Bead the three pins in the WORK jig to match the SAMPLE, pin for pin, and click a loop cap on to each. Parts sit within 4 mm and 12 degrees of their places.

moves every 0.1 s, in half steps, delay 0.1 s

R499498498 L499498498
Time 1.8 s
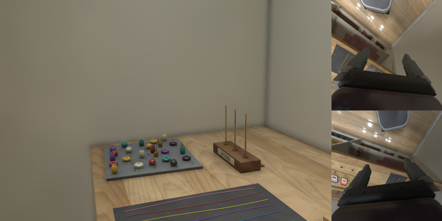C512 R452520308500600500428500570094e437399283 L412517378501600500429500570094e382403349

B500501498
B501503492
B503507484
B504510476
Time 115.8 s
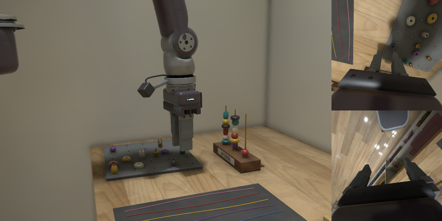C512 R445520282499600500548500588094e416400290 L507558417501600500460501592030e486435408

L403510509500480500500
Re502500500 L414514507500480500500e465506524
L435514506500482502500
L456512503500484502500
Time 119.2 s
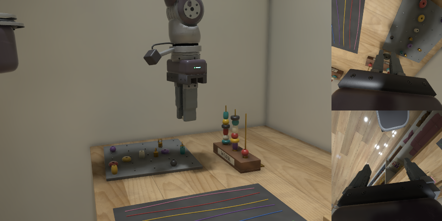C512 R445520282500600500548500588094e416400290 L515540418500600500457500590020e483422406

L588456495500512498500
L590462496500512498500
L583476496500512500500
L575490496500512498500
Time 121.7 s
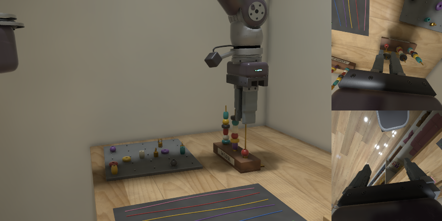C512 R444520282500600500548500588094e416400290 L546545416500600500473500596020e496440403

L496556499
L496546499
L496532499
L498520500500500500510
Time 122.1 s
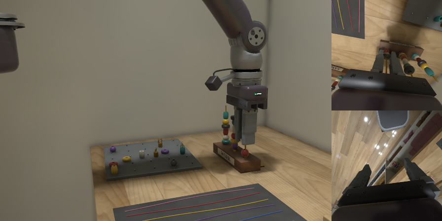C512 R445520282500600500548500588094e416400290 L546557416500600500473500596020e499449404

L498510500500500500509
hold
hold
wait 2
L479490495
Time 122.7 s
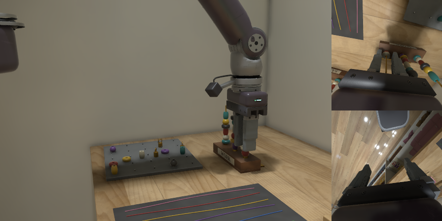C512 R444520282500600500548500588094e416400290 L546559417500600500473500596029e499452404

L456484493
L435482502
L420486515500498500492
L419494533500488500500
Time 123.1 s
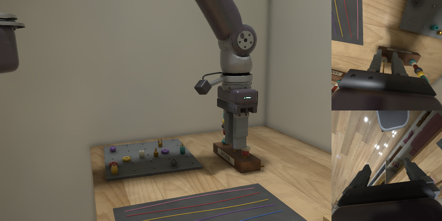C512 R445520282499600500548500588094e416400290 L539557416500600500473500596029e497445404

L426502549500478500500
L431508561500472502500
L433512562500470502500
L438514557500470500500
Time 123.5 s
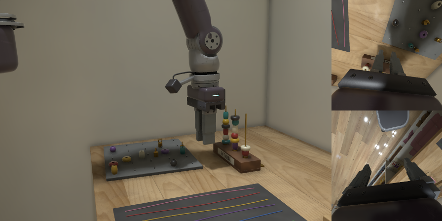C512 R444520282500600500548500588094e416400290 L523558426501600500460500592021e490440412

L447514548502470500500
L460514535502470500500
L473512524502472500500
L484508513500482500500
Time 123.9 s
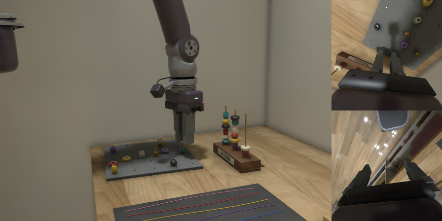C512 R444520282500600500548500588094e416400290 L512561436500600500441500581021e486441420

hold
hold
hold
hold
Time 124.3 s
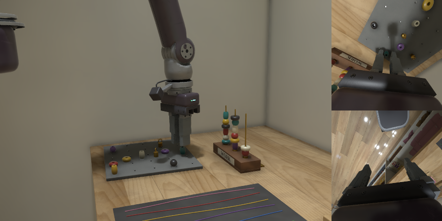C512 R444520282500600500548500588094e416400290 L510563438500600500435501576021e485442422

L498514500
L498528501
L498528501
L498518500
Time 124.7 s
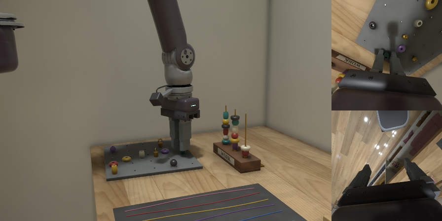C512 R444520282500600500548500588094e416400290 L510567438500600499435500576021e485445423

hold
hold
hold
L498498500502500500479
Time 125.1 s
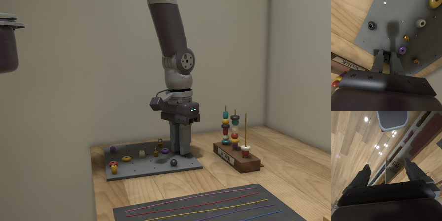C512 R444520282500600500548500588094e416400290 L510568438500600500435500576021e486447423

hold
L498498500500500500500
hold
hold
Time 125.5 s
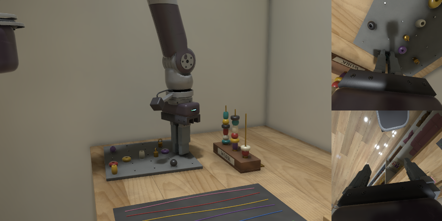C512 R445520282500600500548500588094e416400290 L510569438500600500435500576012e486447423

hold
L499480498
L501460496500502500500
L510436492500508500500
L520422486500516500500
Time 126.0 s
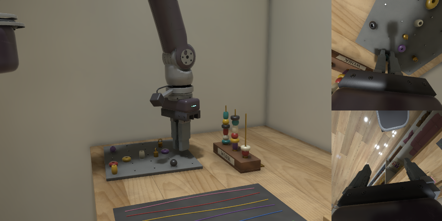C512 R445520282500600500548500588094e416400290 L511565438500600500435500576012e485444422

L535416476500520500500
L550420467500520500500
L560424459498520501500
L566428457498520500500
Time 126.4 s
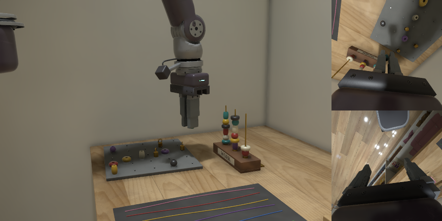C512 R444520282500600500548500588094e416400290 L518548433500600501446500584012e485432416

L571434454498520500500
L572442452500520500500
L569462453500520500500
L565480456500520500500
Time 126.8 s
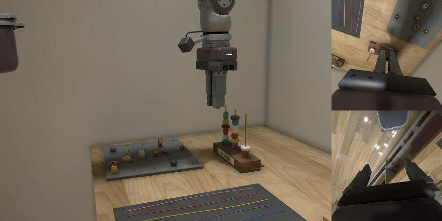C512 R444520282500600500548500588094e416400290 L533535424500600500458500591012e488427407

L550498467498520500500
L534504478499518498500
L515504489
L503502497500504498500
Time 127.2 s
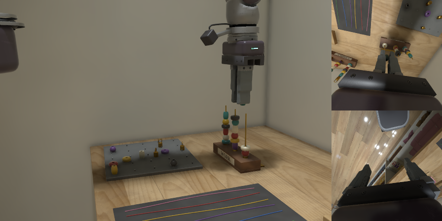C512 R445520282500600500548500588094e416400290 L544533417500600500472500596012e493431403

hold
L496498499
hold
hold
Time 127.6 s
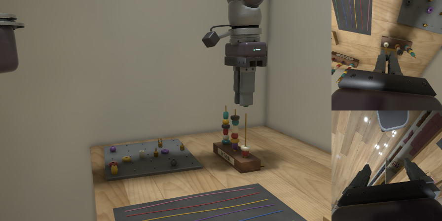C512 R444520282500600500548500588094e416400290 L545534416500600500474500596012e493432402

L498506500
L496514499
L496518499
L498516500
L498512500
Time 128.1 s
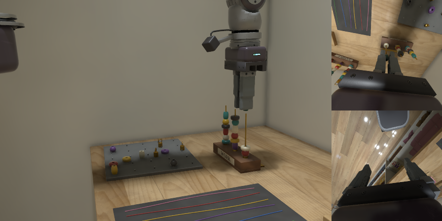C512 R444520282500600500548500588094e416400290 L545537416500600500473500596012e494434402

L498508500
L496504499
hold
hold
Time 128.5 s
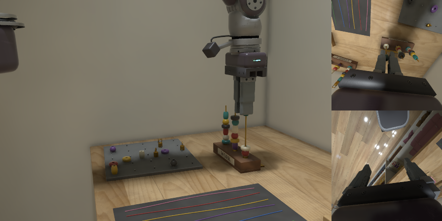C512 R444520282500600500548500588094e416400290 L545539416500600500473500596012e495435403

hold
L498514500
L498532500
L498548500
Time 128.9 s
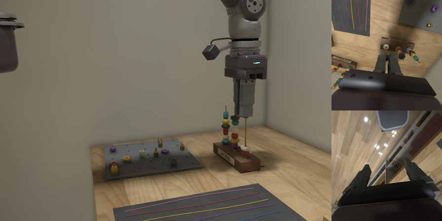C512 R444520282500600500548500588094e416400290 L545541416500600500473500596012e495436403

L498554500
L496550499
L496542499
L498530500
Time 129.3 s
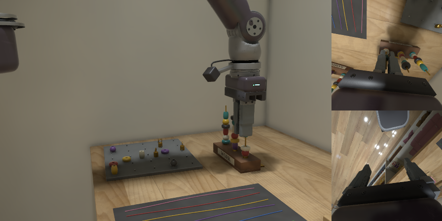C512 R445520282500600500548500588094e416400290 L545552416500600500473500596012e497445403

L498518500500500500510
L496508499500500500508
hold
hold
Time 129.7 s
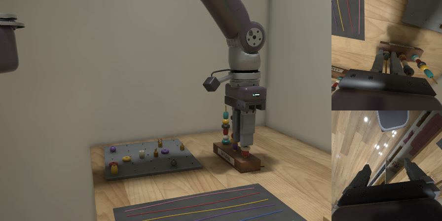C512 R444520282500600500548500588094e416400290 L545557416500600500473500596020e498449404

hold
hold
L483492496500500500510
L465486491
L445482490
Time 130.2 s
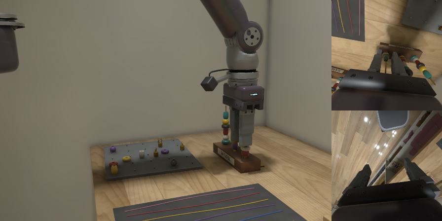C512 R445520282500600500548500588094e416400290 L543556416500600500473500596030e498448403

L430484493500502500500
L421490501500514500500
L419498509500528500500
L422504515500534500500
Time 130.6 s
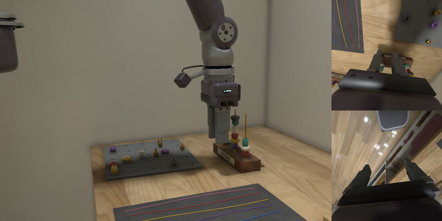C512 R444520282500600500548500588094e416400290 L529554415501600500480500598030e493438404

L425506518500536502500
L425508520500536502500
L423508520500536500500
L423508520500534500500
